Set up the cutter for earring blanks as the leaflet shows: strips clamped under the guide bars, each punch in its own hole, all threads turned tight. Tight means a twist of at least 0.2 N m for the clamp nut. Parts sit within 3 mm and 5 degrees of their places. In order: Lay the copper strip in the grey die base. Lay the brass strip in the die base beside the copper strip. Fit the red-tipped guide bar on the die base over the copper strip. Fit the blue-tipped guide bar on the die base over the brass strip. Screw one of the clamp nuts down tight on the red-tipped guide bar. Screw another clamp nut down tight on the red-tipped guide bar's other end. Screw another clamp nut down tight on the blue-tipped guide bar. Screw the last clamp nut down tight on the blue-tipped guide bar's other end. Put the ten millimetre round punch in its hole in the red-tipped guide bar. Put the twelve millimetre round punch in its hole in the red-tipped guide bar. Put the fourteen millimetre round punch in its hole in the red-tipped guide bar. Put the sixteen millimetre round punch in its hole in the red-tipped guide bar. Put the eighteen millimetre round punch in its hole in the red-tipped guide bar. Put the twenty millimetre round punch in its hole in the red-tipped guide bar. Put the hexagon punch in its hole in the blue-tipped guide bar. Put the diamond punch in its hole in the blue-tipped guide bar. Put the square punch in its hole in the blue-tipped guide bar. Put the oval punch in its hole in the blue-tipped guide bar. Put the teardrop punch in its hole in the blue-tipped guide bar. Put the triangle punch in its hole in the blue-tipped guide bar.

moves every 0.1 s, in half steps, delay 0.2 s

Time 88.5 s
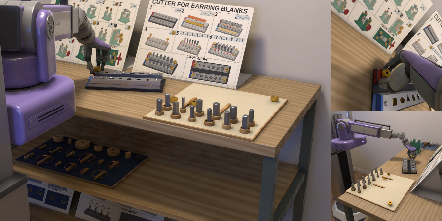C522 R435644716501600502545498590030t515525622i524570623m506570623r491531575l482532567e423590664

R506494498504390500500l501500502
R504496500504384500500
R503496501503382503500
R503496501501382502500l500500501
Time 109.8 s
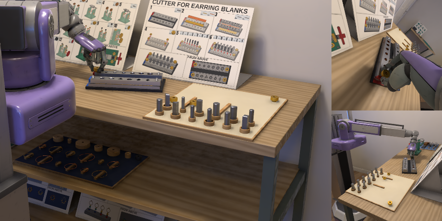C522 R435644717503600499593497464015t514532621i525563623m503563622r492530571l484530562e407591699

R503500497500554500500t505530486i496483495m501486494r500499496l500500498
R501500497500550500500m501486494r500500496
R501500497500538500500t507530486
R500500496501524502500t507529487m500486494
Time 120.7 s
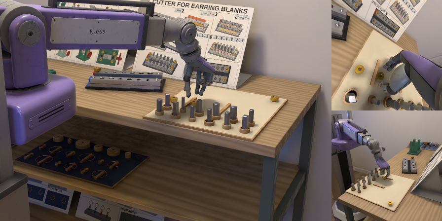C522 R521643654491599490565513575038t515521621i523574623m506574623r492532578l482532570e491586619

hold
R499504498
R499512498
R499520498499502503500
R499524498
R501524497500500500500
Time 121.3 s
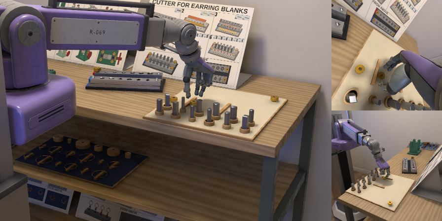C522 R521645654491599490565513575038t515521621i523574623m506574623r492532578l482532570e491587619

R499522498
R499516498
R500508500
hold
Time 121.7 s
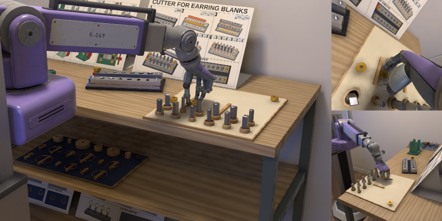C522 R521650653491599490565514574038t515521621i523574623m506574623r492532578l482532570e491591619

R499502498
R499502498m500501501
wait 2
Rt500503501i500497500m500498501
Rt500504500i500495500m500496500
Rt500504500m500495500
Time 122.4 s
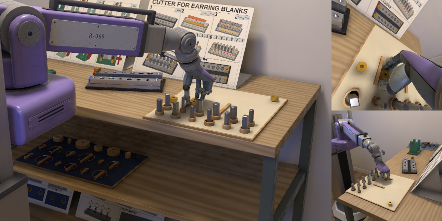C522 R521651653491599490565513574037t515521621i523574623m506574623r492532578l482532570e491592619

Rt500504500i500495500m500495500
Rt500504500i500495500m500495500
Ri500495500m500494500
Rt500504500i500495499
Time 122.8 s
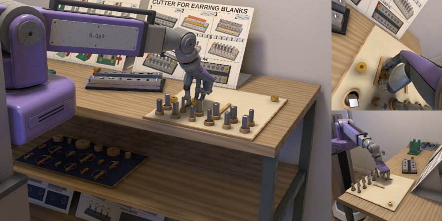C522 R521650654491599490565513574030t515525622i523568623m506572623r492532578l482532570e491592619

Rt500499500m500493499
Ri500499500m500493499
Rt500499500i500501500m500493499
Ri500502500m500494500
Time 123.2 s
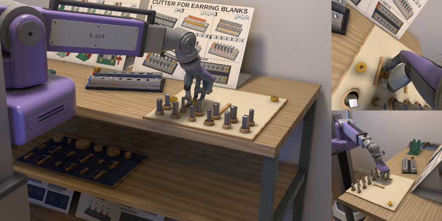C522 R521650654492599490565513574024t515527622i524564623m506570624r492532578l482532570e491592619

Rm500495500
Rm500497500
Rt500507499i500497500m500497499r500499499l501500500
Rt501512496i499494499m499494497r500499496l501500497
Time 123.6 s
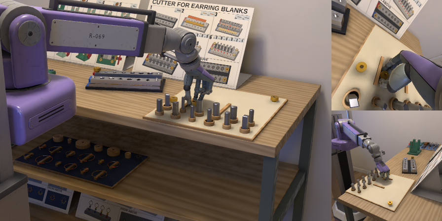C522 R521651654491599490565513574024t515526622i524565623m507565624r492532578l482532570e491592619

Rt501516495i499493498m499492496l502499496
Rm499491496r500499496
Ri499493499m500491497r500499496l502500496
R499498498i499493499r500499496l501499496
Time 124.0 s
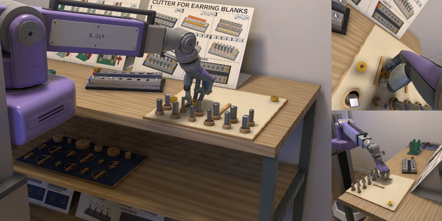C522 R521651653491599490565514574019t515529621i524564623m506564623r492531576l482531568e491592619

R499496498r500499496l501499496
R500490500r500499496l501499496
R500482500r500499496
R500472500r500499496l501500498
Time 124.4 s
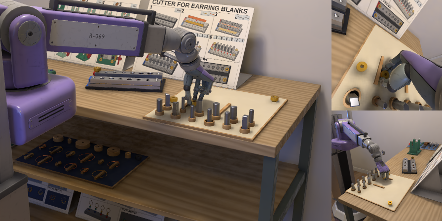C522 R520651653491599490565514574019t515529621i524563623m506564623r492530572l483530563e491592619

R499468498r500499496l500501498
R501468497
R501474497r500500496l500501499
R500482500
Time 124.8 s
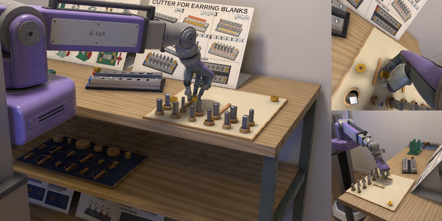C522 R520646653491599490565514574019t515529621i524563623m506564623r492528568l484530559e491588619

hold
hold
hold
hold
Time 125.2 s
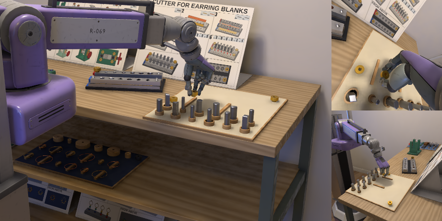C522 R520642654491599490565514574019t515529621i524563623m506564623r492528565l483531557e491585619

R500490500500498500500
R497480503500494500500
R492480514500484500500
R488486524500472500500
R481494535500456500500
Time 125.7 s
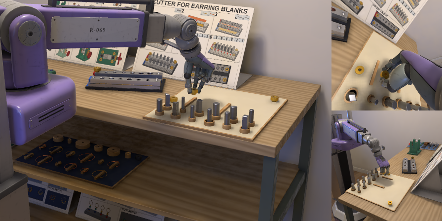C522 R520640654491599489563514576019t515529621i524563623m506564623r492528565l483531557e491584619

R476498545500442500500
R473498553501434502500
R470498556501430502500
R468498557503428501500
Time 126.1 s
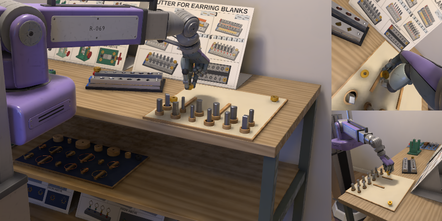C522 R516639662496599486535514592019t515529621i524563623m506564623r492528565l483531557e493583624

R468498557503428501500
R470498556501430502500
R469498559501428502500
R470498556501430502500
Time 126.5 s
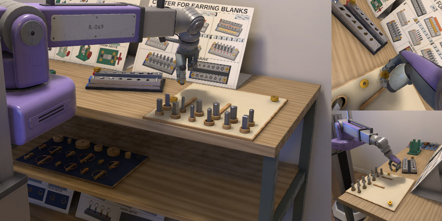C522 R510639674502599486487514598019t515529621i524563623m506564623r492528565l483531557e498583634

R470498556501428502500
R470498556501428502500
R468498557501430502500
R470498556501430502500
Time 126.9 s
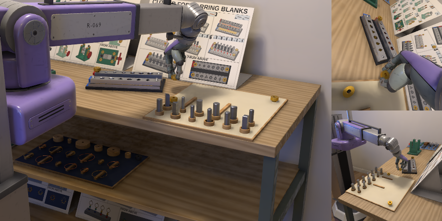C522 R505639685508599489441514580019t515529621i524563623m506564623r492528565l483531557e503583650

R470498556501428502500
R472498556501430502500t500513496r499501498
R471498554500430500500
R472498551500434500500
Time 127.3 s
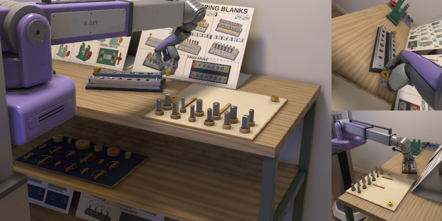C522 R499639697512599494410513541019t515529621i524563623m506564623r492528565l483531557e504583669

R473498549500438500500
R479498540501448502500
R483498530501460502500
R489498517500476500500
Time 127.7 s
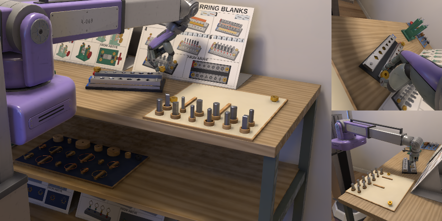C522 R493639708513599500401513497019t515529621i524563623m506564623r492529565l483531557e501583689

R495496508500490500500
R498496501500496500500
hold
R501498497
